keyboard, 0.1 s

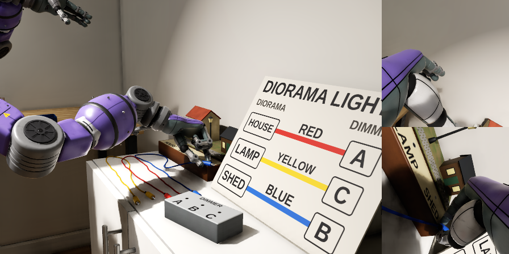R 32 307 983, 48 79 -39, 77 -17 61, 5, tips 13 32 125, 16 59 126, 7 44 67, -10 42 60. L -351 -53 1298, 78 60 -17, -30 13 -94, 96, tips 15 12 123, 21 -106 124, 4 -106 125, -13 -107 122. Base. Camera 1159, 0 22 98, 100 0 0

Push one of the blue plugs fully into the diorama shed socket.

R> x1
